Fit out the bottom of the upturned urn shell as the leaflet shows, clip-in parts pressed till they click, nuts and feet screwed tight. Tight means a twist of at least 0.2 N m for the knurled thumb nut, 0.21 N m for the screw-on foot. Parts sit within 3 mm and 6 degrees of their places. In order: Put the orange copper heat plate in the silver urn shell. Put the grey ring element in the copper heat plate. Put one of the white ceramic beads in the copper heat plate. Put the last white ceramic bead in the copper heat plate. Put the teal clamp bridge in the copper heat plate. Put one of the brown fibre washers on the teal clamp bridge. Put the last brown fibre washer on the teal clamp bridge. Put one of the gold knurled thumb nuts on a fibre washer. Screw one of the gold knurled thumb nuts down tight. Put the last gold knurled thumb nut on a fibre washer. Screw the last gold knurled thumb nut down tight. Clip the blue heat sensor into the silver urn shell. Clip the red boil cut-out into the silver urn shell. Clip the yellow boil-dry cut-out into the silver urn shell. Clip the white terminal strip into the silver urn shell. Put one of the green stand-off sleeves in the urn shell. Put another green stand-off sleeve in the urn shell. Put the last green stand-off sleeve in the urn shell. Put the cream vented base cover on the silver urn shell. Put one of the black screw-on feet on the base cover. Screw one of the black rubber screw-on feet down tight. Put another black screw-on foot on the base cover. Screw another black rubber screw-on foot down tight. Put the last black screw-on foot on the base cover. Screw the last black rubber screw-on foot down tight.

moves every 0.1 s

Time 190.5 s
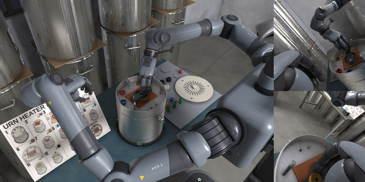C545 R515685441499600500473500404028t517525624i526570624m506569625r487541566e605636485 L452660400518594529450535420020t517471623i525435625m506435624r486434621e488667321

R500500499500461500500i499489500m500489500e467505483
R500500499500482499500t500502499i500501500m500501499
R501500499t501506497i500502499m500504499r500500498
Rt501510496i500499498m500502498r500500497
hold
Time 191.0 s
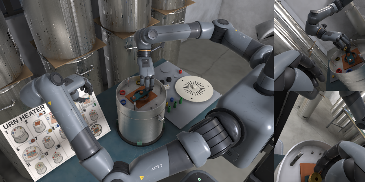C545 R515685441500600500508500400020t517528623i525566624m506564624r487541565e596637480 L452660400518594529450535420020t517471623i525435625m506435624r486434621e488667321

R500500498500514500500t501511497i500496499m500496499r500500497
R500499498501537500500t501510498r500500497
R502499499501550500500m500498500
R502500498500553500500r500500497e540478514
R501500498499551500500e533467507
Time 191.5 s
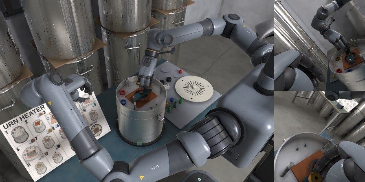C545 R514685442500600501445501416017t515530623i525565624m506560623r487541561e611632486 L452660401518594529450535420020t517471623i525435625m506435624r486434621e488667321

R500500498499545500500t504509498r500500497
R500500497500541500500r500501497
R500499497500539501500t504510498e508477496
R500500497500538501500
R500500497500538501500r500501499
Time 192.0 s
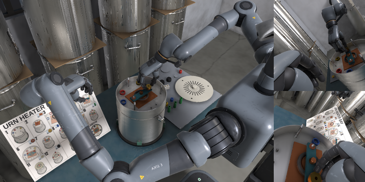C545 R515685442501600500402501479017t515529623i525564624m506560623r487542557e618618486 L453660401518594529450535420020t517471623i525435625m506435624r486434621e488667321

R499500497500544501500e487499496
R498500497500551500500
R498500497501555500500t505510498
R497500497501555501500e458495482
R497499498501556501500
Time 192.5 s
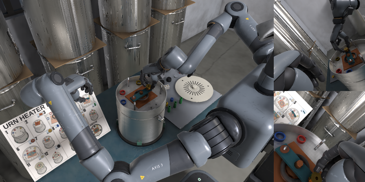C545 R515685441501600499425501567017t515529623i525564624m506561623r486543556e605617481 L453660400518594529450534420020t517471623i525435625m506435624r486434621e488666321

R497499499502554500500t504509498
R496499499502531500500t502504499i500499500
R496499499502502501500t500499500i500501500m500500499
R497499500500476501500t500499500m500500499e516497509
R499500501500458501500t500499500i500502500m500501500
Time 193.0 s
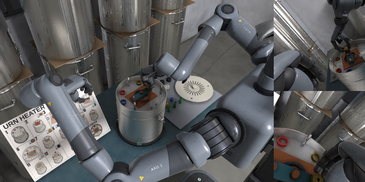C545 R514685441501600500449501586021t515527624i525565624m506563623r486543556e597617477 L452660400518594529450535420020t517471623i525435625m506435624r486434621e488667321

R500500500500450501500t500499500i500503500m500502500e540502521
R500500500499448500500t500498499i500504500m500503500
R500500500499447500500t500497499i500502500m500503500e538503515
R501500501499448501500i500499500 L500500501
R501499501499454501500t500499500i500499500e519490502 L500500501
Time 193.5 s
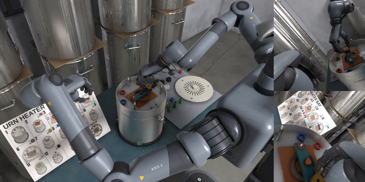C545 R515686441501600500400501506028t515523623i525568624m506566623r486543556e616618485 L452660400518594529450535420020t517471623i525435625m506435624r486434621e488667321

R500499501499461501500i500500501m500502500r500499504
R499498500499463501500t501500501i500502501m500503501r500499505
R499499499500464500500r500500506e495513503 L500500499
R499500499500464500500m500502501r500499506e491534507
R500501500500462500500t501501500i500501500e486545506
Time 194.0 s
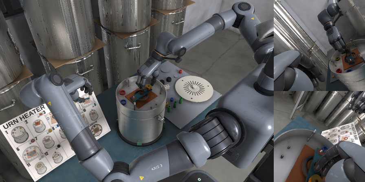C545 R514685440500600500421500439030t516523624i526569625m506569624r487542563e616623487 L452660400518594529450535420020t517471623i525435625m506435624r486434621e488666321

R501500500500457499500r500499503
R501500500500451499500t501505500i500496500m500498501r500499502
R500499499500447500500t500510500i499490500m500492501 L499500499
R500500499500450500500t500505500i500495500m500496500
R500500499500469499500t500505499i500499499m500499499r500500499
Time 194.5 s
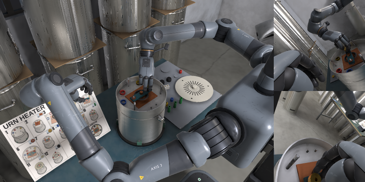C545 R515685441499600499498499400021t517527625i525564625m506564625r487540566e599638482 L452660400518594529450535420020t517471623i525435625m506435624r486434621e488666321

Rt501508497i500499498m500500498r500500497
R501500500501498499500t501511496m500499498
R501500499i500498499r500500497
R500500498501504500500t500511497i500495499m500497499r500500497e501495502
R500500498502524499500r500500497e518492510
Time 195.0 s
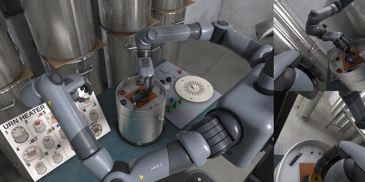C545 R514686441500600499506499400020t517528623i525564624m506564623r487540563e597638481 L452660401518594529450535420020t517471623i525435625m506435624r486434621e488666321

R501500499502544499500m500498500r500500497
R502499499501552500500t501511498r500500497e543485518
R501499499500552501500t504510498e538474512
R500500498500548501500r500501498e530466505
R500499498500543500500
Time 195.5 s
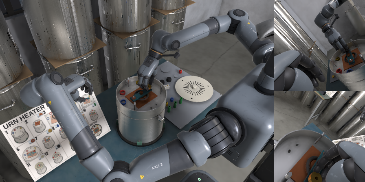C545 R514686442500600501426501432017t515529623i525564624m506562623r487540559e615627487 L453660401518594529450535420020t517471623i525435625m506435624r486434621e488667321

R500499498500540500500r500501499
R500500497500539501500r500501499e507481497
R500499497500540501500t504510498r500501499
R500499497500542501500r500501499
R499500497501548501500t505510498r500501499e481500495
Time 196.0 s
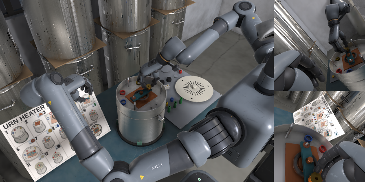C545 R515685442501600500400501502017t515529623i525564624m506562623r487542557e617620486 L453660401518594529450535420020t517471623i525435625m506435624r486434621e488666321

R498500497501553500500
R498499497501555501500e460495484
R497499498502555501500
R497499498502555500500e453497474
R497499498502544501500t503506499i500497499
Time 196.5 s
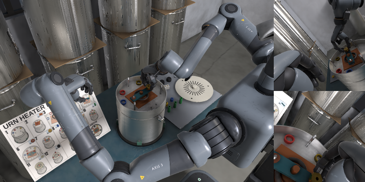C545 R515686441501600499450502587018t515529623i525564624m506562623r486543556e597618478 L453660400518594529450535420020t517471623i525435625m506435624r486434621e488666321

R497499499502517501500t500501500i500499500
R497499500501489501500t500499500i500501500m500501500
R498499501500466501500t500498500i500502500m500501500e526497515
R500499500500452500500t501498500i500503500m500502500
R501500500500448500500t500498500i500503500m500502500
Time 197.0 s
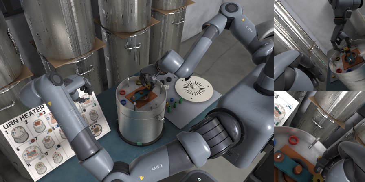C545 R514685441501600500428501569023t515526624i525566624m506564623r486543556e603618481 L452660400518594529450535420020t517471623i525435625m506435624r486434621e488667321

R500500500499447501500m500502500e540504517
R500499501499447501500t500498500
R501499500499450501500t500499499e526494506
R500499500499456501500i500501500m500502500r500499503e513489500
R499498500499462501500t501500500i500502501m500503501r500499505
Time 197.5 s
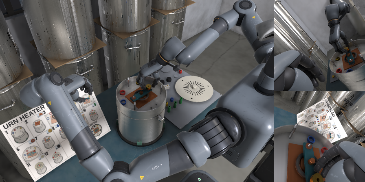C545 R515686441501600500402501482027t515524623i525568624m506566623r486542557e618617485 L452660400518594529450535420020t517471623i525435625m506435624r486434621e488666321

R499499500500464501500r500499505
R499500500500464501500m500502501r500499506e493524505
R500500499500462500500r500499505e488543507
R501500500500458499500e480544502
R501500500500452499500t501501500i500498499r500500503
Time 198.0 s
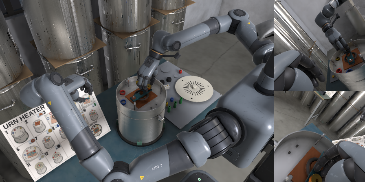C545 R515685441500600501438500421030t516523623i526570625m506569624r487541565e613631487 L452660401518594529450535420020t517471623i525435625m506435624r486434621e488667321

R500500499500448499500i499493499m500494500r500500502
R500500499500447500500i499493500m500489500e457513481
R501500499500461500500t500501500m500495500
R501499500500483499500t500506499i500500499m500501499r500500499
R501499501501496499500t500511498i500499499m500502499r500500497
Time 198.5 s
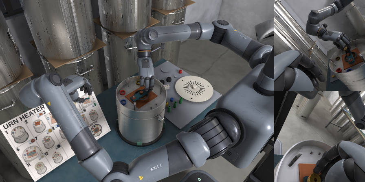C545 R515685440499600499508499400023t517524624i525563625m506563624r487541567e596638481 L452660400518594529450535420020t517471623i525435625m506435624r486434621e488667321

Rt501513498i500498499m500500499
Rt501510498i500497499r500500497
R500500498501514499500t501510498i500495499m500497499r500500497
R500500498501537499500i499494498r500500497
R501500499500550500500r500500497e543486519
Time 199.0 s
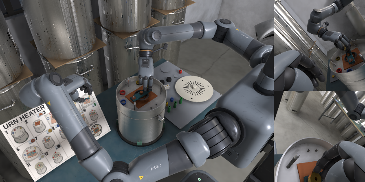C545 R514685441501600501482501402019t516527623i525564624m506561623r487541562e602637483 L452660401519594529450535420020t517471623i525435625m506435624r486434621e488667321

R502500499500553501500t503510498r500500497
R501500499500550501500t504510498e534470508
R500500499500545500500r500501497
R500500498500541500500
R500500498500540501500e509478497
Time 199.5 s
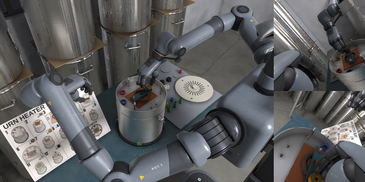C545 R514686441501600501412502453018t515528623i525563624m506561623r487541558e617623487 L452660400519594529450535420020t517471623i525435625m506435624r486434621e488666321

R500500498500539501500t505510498r500501499
R500500497500540501500
R500500497500545501500r500501499
R499500498500551501500e475498492
R499500498501554501500
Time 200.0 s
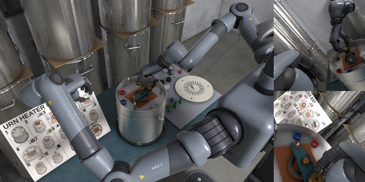C545 R515685441501600499406501533018t516528623i525563624m506561623r486543556e613620485 L453660401518594529450534420020t517471623i525435625m506435624r486434621e488666321

R498500498501555500500
R498499498501556500500i499495499e453496476
R498499499502552500500t504508498i500496499m500499500
Rt501503500i500498500
R497499499501499500500t500499500i500501500m500501500
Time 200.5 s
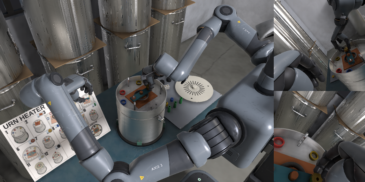C545 R515686441501600499465501593018t516528623i525563624m506561623r486543556e594619476 L452660400518594529450535420020t517471623i525435625m506435624r486434621e488666321

R498500500500474501500i500501500
R499500500500456501500t500498500i500502500m500502500e534499519
R500500500500449500500t500498500i500503500m500502500
R500500499499448500500t500497500i500503500m500503500e540503518
R501500500499448501500
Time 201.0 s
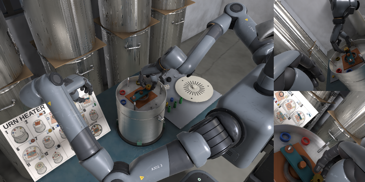C545 R514686440501600500410501543025t516524624i525566624m506565623r486543556e610620484 L452660400518594529450535420020t517471623i525435625m506435624r486434621e488666321

R501500501499448501500e529498508
R500499500499453501500i500501500m500502500r500499503e518489502
R499498500499459501500t501500500i500502501m500503501r500498506
R499499501499462500500m500503501r500498508
R500500500499464500500i500502500e495517503
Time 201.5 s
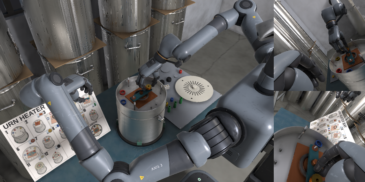C545 R514686441501600501409501459029t516523624i526569625m506568624r487541562e618618486 L452660400518594529450535420020t517471623i525435625m506435624r486434621e488666321

R500500499500463500500r500500504e490537506
R501500500500460500500m500501500e483546504
R501499500499454500500r500500502
R500499500500449500500t500506500i500496500m500496500
R500499499500447499500t500511500i499491500m500490500
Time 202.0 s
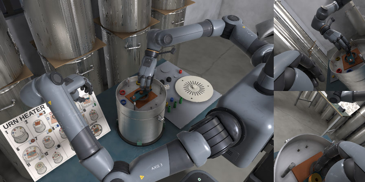C545 R515685441499600500467500406029t517524624i526569624m506569624r487541566e606636485 L452660401518594529450535420020t517471623i525435625m506435624r486434621e488666321

R500500499500455499500t500512500i499489500m500489500e460508481
R500500499500476499500t500502499i500502500m500502500
Rt500505497i500502499m500504499r500500498
Rt501509496i500500498m500503498r500500497
Rt501510497m500499499
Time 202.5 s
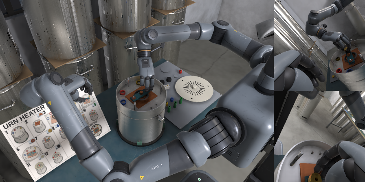C545 R515686441500600499508499400022t517527623i525566624m506565623r487541565e596638480 L452660401518594529450535420020t517471623i525435625m506435624r486434621e488666321

R500500499501508500500t501511498i500497500m500497500r500500497
R500500498501530500500i500497500m500498500r500500497
R501500498501547499500e538488518
R502500498501553499500r500500497
R501500498500552500500t503509498e536472510
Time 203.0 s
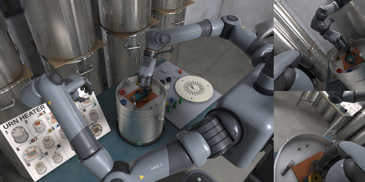C545 R514686442501600501450501413018t515530623i525565624m506562623r487541561e609634486 L452660401518594529450535420020t517471623i525435625m506435624r486434621e488667321

R500500498500547501500r500501497
R500500497500541501500
R500500497500540500500r500501498e510474497
R500499497500540501500t504509498r500501498
R500499496500539501500
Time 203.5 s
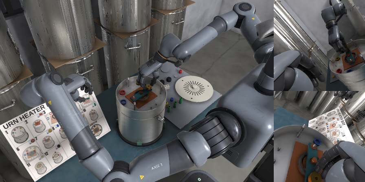C545 R515686442501600500403501476018t515529623i525564624m506562623r487542557e619620486 L452660401518594529450535420020t517471623i525435625m506435624r486434621e488666321

R499500496500543501500r500501499
R498500497501550500500t505509498e476500494
R498500498501555501500
R497500498501555501500e459495483
R497499498501555501500
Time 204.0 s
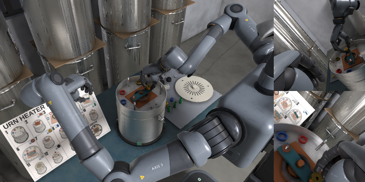C545 R515686441501600499423502564018t515529623i525564624m506562623r486543556e606620482 L453660400518594529450535420020t517471623i525435625m506435624r486434621e488666321

R497498499502555500500
R497499499502537500500t502504499i500499500e468500480
R497499500502508501500t499500500i500499500
R498499501501480501500t500499500i500501500m500501500
R499499501500460501500t500498500i500502500m500501500e530498517
